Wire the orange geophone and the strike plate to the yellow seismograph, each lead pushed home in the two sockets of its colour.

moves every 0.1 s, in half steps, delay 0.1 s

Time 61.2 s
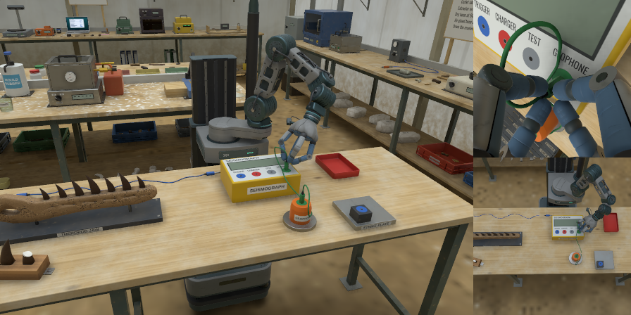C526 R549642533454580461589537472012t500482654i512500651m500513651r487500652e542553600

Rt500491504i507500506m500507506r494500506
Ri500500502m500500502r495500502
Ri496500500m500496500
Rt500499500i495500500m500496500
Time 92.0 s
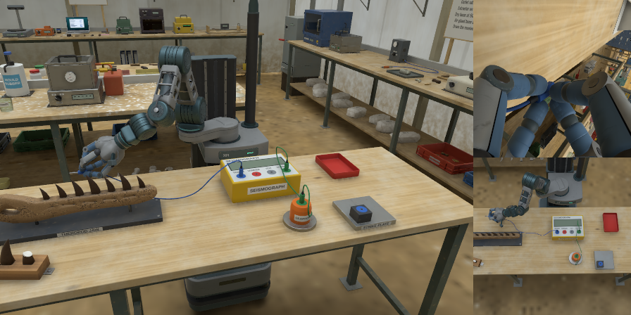C526 R372639517419558488443429542011t500479656i510500654m500510654r480500656e447556569

R591422517541450502500t500512495i486500492m500486492r518500491
R602434510545444503500t500513494i485500490m500485490r519500489
R609444506546442506500t500514493i483500489m500483489r521499488
R612454503547438510500t500513493
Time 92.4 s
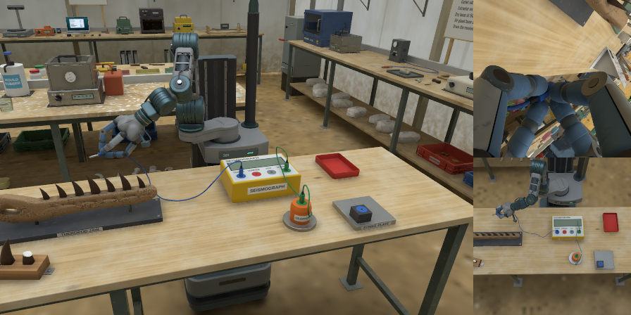C526 R393624520425561475438422494010t500480656i509500654m500509654r480500656e453550591

R616460497549436511500i484500490m500484490
R619462494548434513500t500512494
R617464494547432516500
R616468489547430518500
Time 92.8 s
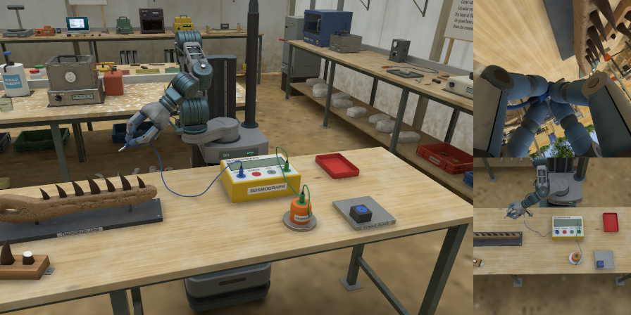C526 R417616519434565462461428443010t500480656i509500654m500509654r481500656e451551603

R615470487546430520500
R616474483544428522500
R613476478543428523500i485500490m500485490r520499489
R613478472540428527500
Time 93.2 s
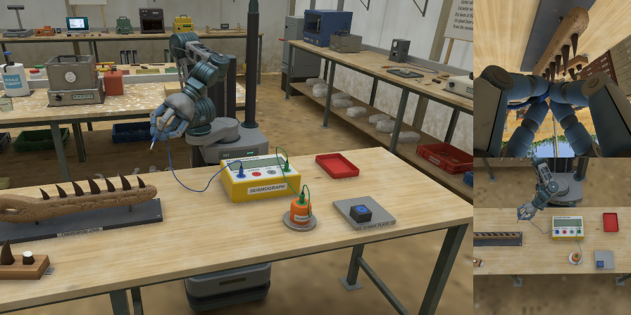C526 R441610515446569452510449415010t500480656i509500654m500509654r481500656e449552600

R613482465537426528500
R612484463535426529500
R610484462535426529500
R613484459532426531500
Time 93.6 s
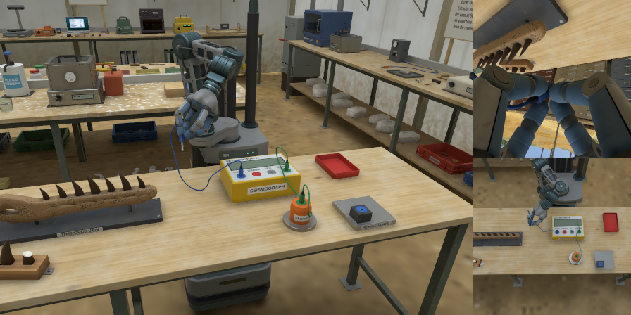C526 R465607507459573446562479425010t500480656i509500654m500509654r480500656e455551592

R613486459528426531500
R614488461524426530500
R615488464524426530500
R618488469522428532500
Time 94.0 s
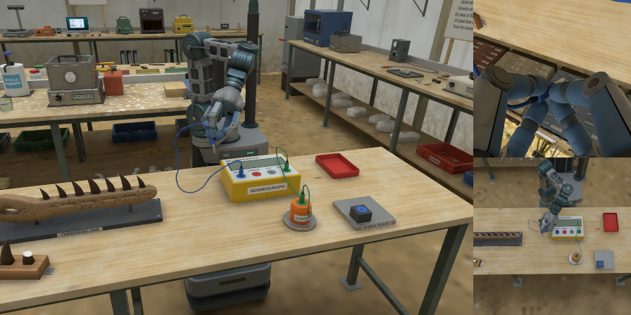C526 R489604499473577442594509467010t500480656i509500654m500509654r480500656e467550584

R620490476518432531500
R620494484514436529500
R621496488513438527500
R623498493511442524500
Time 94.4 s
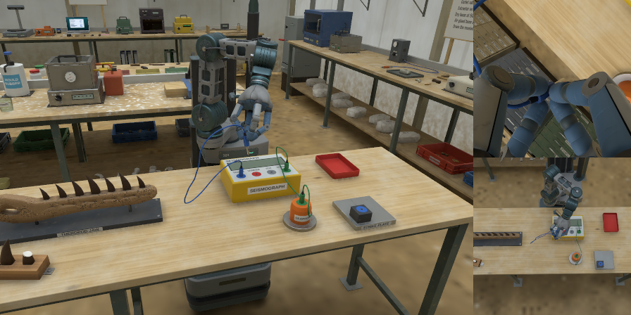C526 R515603495484580442594530515010t500480656i509500654m500509654r480500656e481550577

R622500497510448522500
R621504499507458519500
R622508497504468514500
R623516495502478509500t500509496i488500493m500488493r517499491e598524473
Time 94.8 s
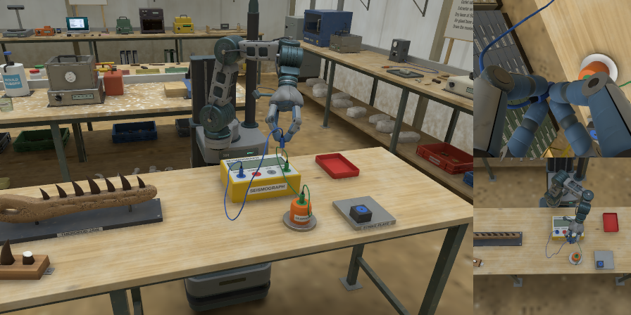C526 R541604494491582443579541546010t500480656i509500654m500509654r480500656e499552572

R620522490501486504500t500505498i495500497m500495497r510499495
R615532487499492502500t500506498i492500496m500493496r512499494
R615540485t500509496i490500494m500490494r515499492
R614550482t500511495i487500492m500487492r517499491
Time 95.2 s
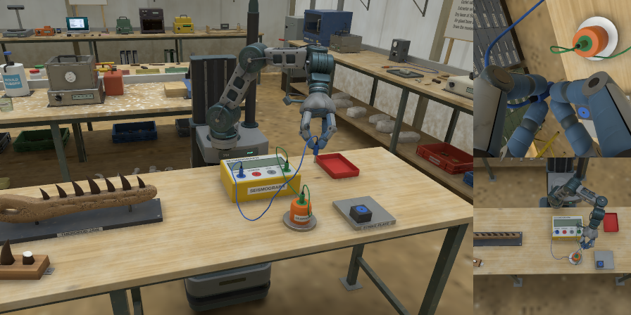C526 R566610491492582443575542551012t500479656i510500654m500510654r480500656e521559567

R609554479t500512494i485500491m500485491r519499490
R601560476t500513494i484500490m500484490r520499489
R596566479r520499489
R582572483t500512494r520499489e577562486
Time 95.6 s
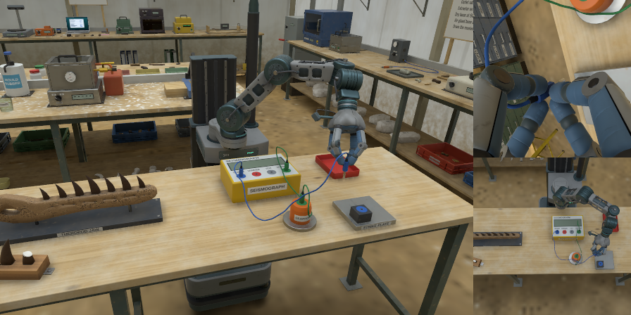C526 R588623487492582443575543551010t500480656i509500654m500509654r481500656e543569563

R567572485r520499489
R548566487r520499489
R532554491r520499489
R518538495r520499489
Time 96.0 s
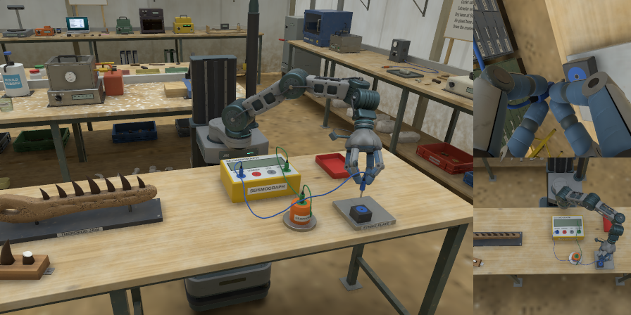C526 R600637484492582443575543551010t500480656i509500654m500509654r481500656e553580561

R509522498t500510496i488500493m500488493r517498491
R502510501t500505498i495500497m500495497r510498495
R500502500t500503499i497500499m500497499r507498497
Rt500504498i497500498r507498496
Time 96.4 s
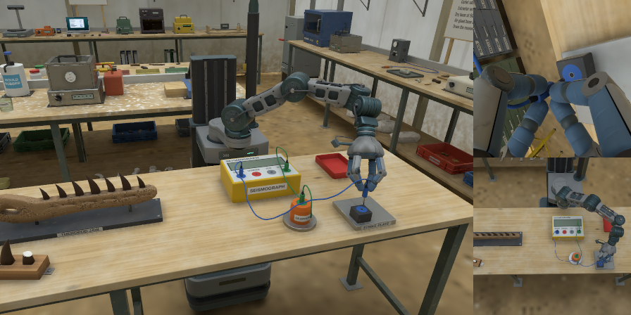C526 R601640484493582443575542551012t500479656i510500654m500510654r480500656e554581561

Rm500496498r507498496
Rr508498497
Rr508498497
Rr508498497
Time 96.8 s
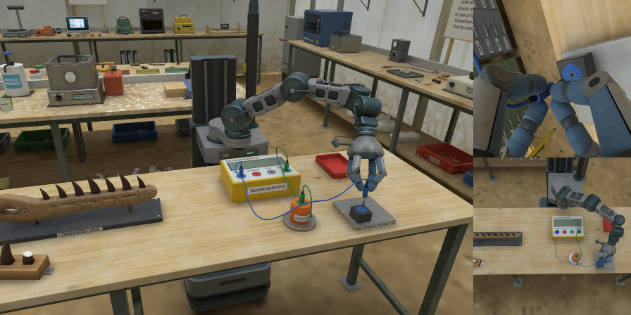C526 R601640484493582443575542551013t500479656i511500654m500511654r480500656e554581561

Rr508498496
Rr508498496
Rr508498496
R500504500499500502500r508498496
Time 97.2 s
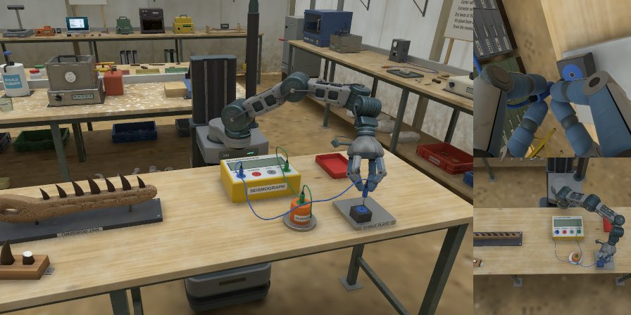C526 R601640484493582443575542551013t500479656i511500654m500511654r480500656e554581561

R501512502499500504500r508498496
R503520503501500504500r508498497
R503524503501500504500r508498497
R502522501r508498497
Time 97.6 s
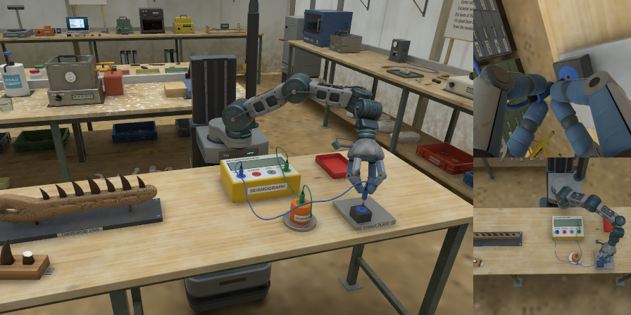C526 R601644484490581443574544551013t500479656i511500654m500511654r480500656e556583561

R500518500r508498496
R498514499r508497496
R500510500r508497496
Rr508497496
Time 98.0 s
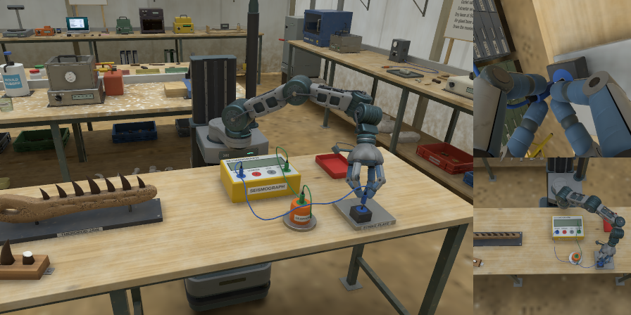C526 R601647484490581443573545551013t500479656i511500654m500511654r480500656e556584561

R500502500r508497496
Rr507497497
Rr507497497
Rr507497497
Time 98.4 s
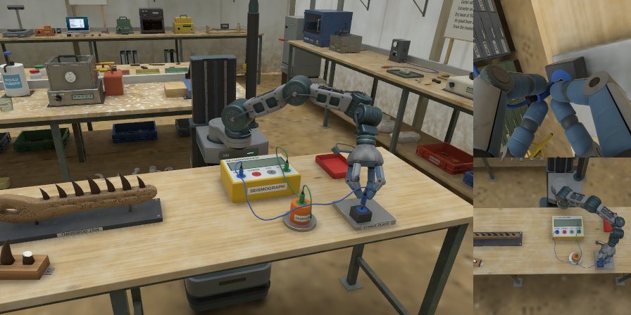C526 R601648484490581443573545551013t500479656i511500654m500511654r480500656e556584560

R500502500502500501500t501508496i491500495m500492495r512497494
R500510500509500498500t501513494i484500490m500484490r520497489
R500518500513500498500t501515493i482500488m500482488r522497487
R498526499t501517492i479500486m500479486r525497485
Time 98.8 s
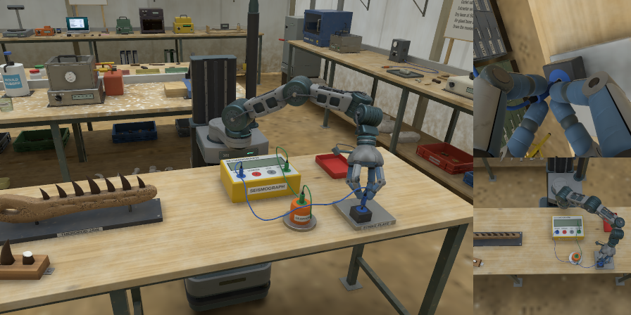C526 R601648484491584446574542553011t500480656i509500654m500509654r481500655e555585559

R499532502t501520489i475500482m500475482r530497481
R499532502t501523486i470500477m500471477r534497476e495518494
R499540502t501526484i467500472m500467472r538498472
R499546502t500529481i464500467m500464467r541500467
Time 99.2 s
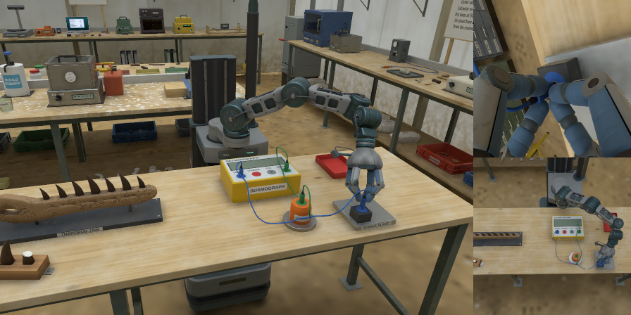C526 R601653485491584447574541553009t500481655i508500653m500508653r482500655e555587558

R499538502t500531479i462500463m500462463r543500463
R499534502
Rr543500464
Ri462500464m500462464
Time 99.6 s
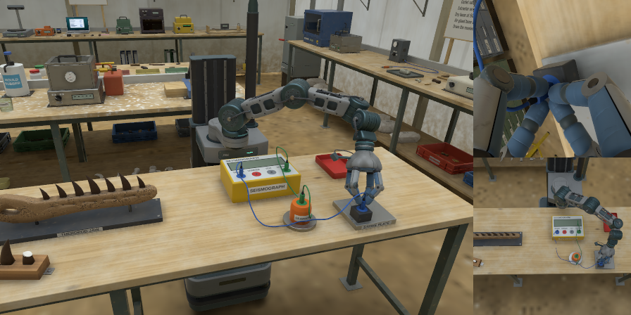C526 R602653485492584446575541552008t500481655i508500653m500508653r482500654e554587559

hold
hold
hold
hold
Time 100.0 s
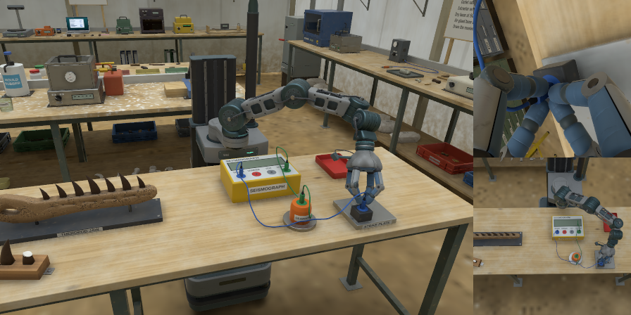C526 R602653486492583445574541553008t500481655i508500653m500508653r482500654e555587559

hold
hold
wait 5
R490530491
R491514489
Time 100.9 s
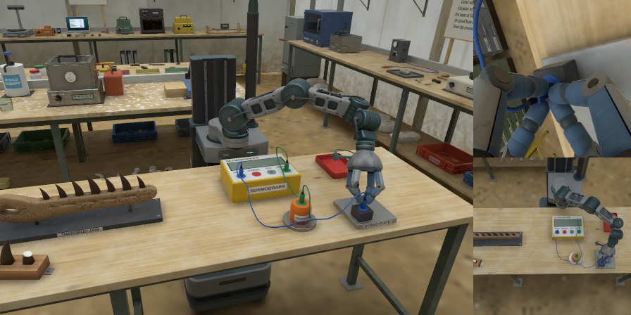C526 R603653486492584446574541553008t500481655i508500653m500508653r482500654e555587559

R489498488
R489496488
hold
R492502491
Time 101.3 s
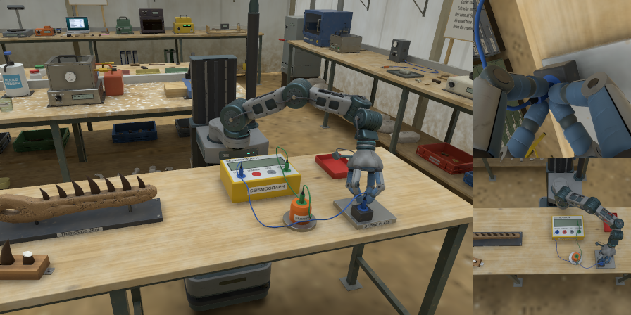C526 R602653486491585448573541554008t500481655i508500653m500508653r482500654e555587559

R494504494t500523486i469500475m500469475r535500475
Rt500508496i488500493m500488493r513500493
R495502494t500499500i501500500m500501500r499500500
R495500494
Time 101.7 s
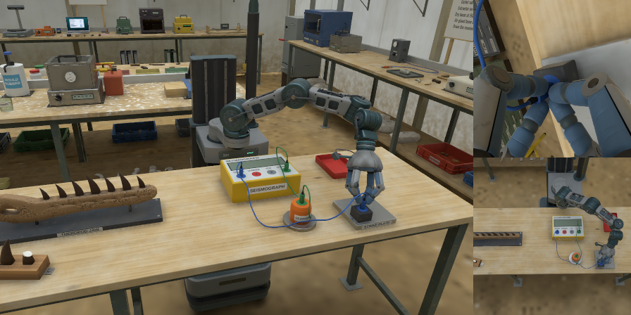C526 R602653485491585448574541554011t500480655i510500654m500510654r480500655e555587558

R495498494t500501500i499500499m500499499
R495494494t500502499r502500499
R495490494t500495500i505500500m500505500r495500500
R497486497t500485501i519500502m500519502r485500501
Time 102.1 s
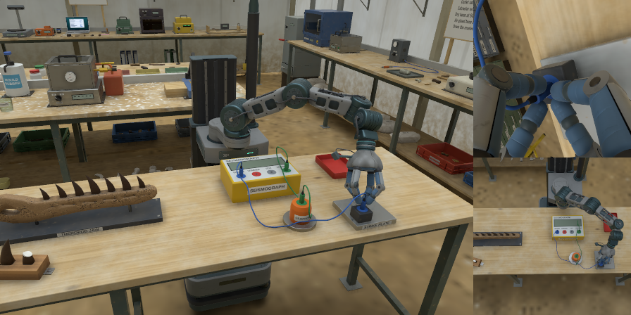C526 R602652485491585448574541554015t500478655i512500654m500512654r478500655e555586558

R498482499t500488501i514500502m500514502r488500501
R501486504t500489501i518500502m500518502r486500501
R502488507t500497501i512500502m500512502r495500502
Ri509500501m500509501r498500501
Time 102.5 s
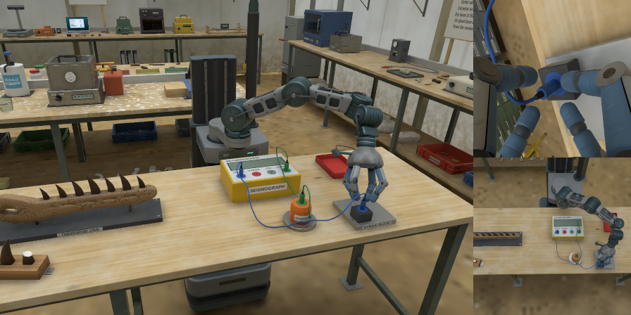C526 R601649485491585448574541554048t500464657i531500657m500531657r464500657e555585559

hold
hold
R501492504t500498500i503500500m500503500r499500500
R501480511m500502500
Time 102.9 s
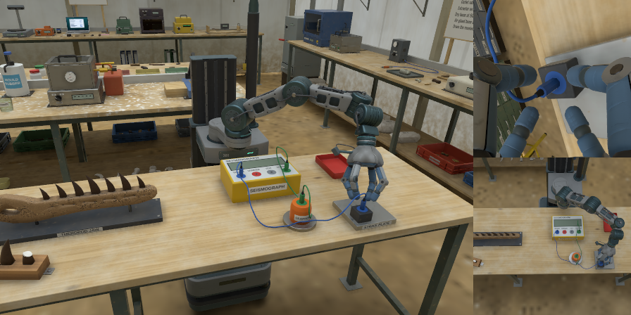C526 R601648486491585448574541554053t500464657i535500657m500536657r464500657e555584559

R499462523
R498446535r499500500
R494426548
R491416558e499458539
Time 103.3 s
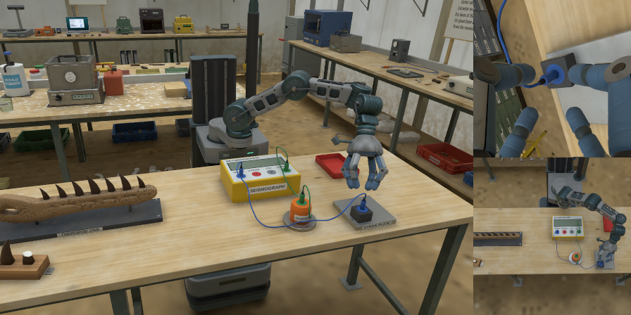C526 R601637493491585448574541554056t500462657i537500657m500537657r463500657e554577564

R490416566
R494424574e500450554
R500446584e498446562
R505468587e499454565
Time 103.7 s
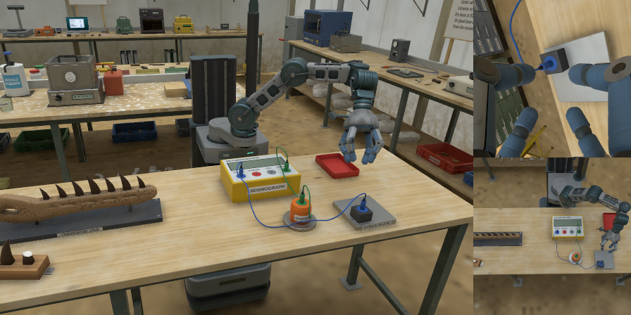C526 R600622508492585448574540554056t500462657i537500657m500537657r463500657e553567575

R508486571e501468552
R506496550e502482536
R503502524e503492518
R500502508
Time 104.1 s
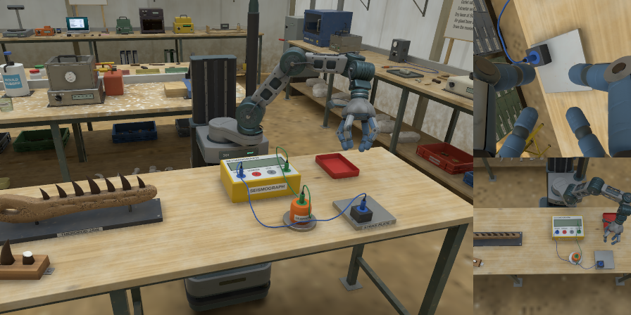C526 R602620519491585448574541554056t500462657i537500657m500537657r463500657e553562583

hold
hold
hold
hold
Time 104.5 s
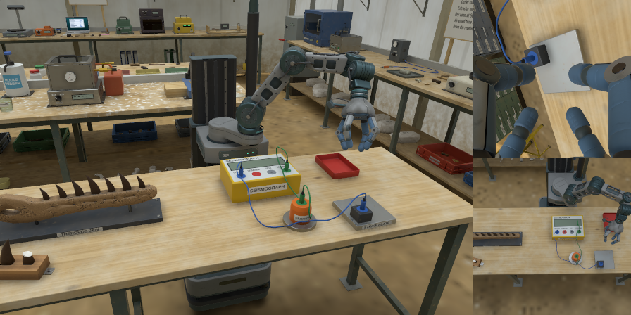C526 R602620519491585448574541554056t500462657i537500657m500537657r463500657e553562583

hold
hold
hold
hold
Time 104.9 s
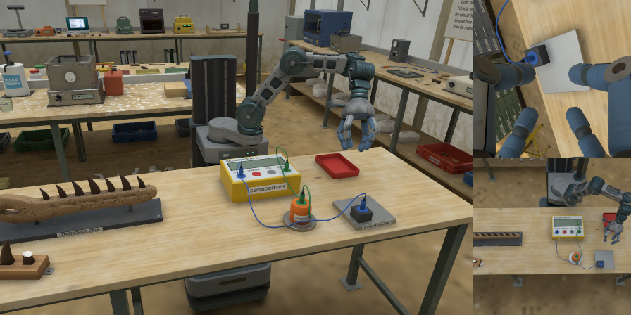C526 R602620519491585448574541554056t500462657i537500657m500537657r463500657e553562583

done
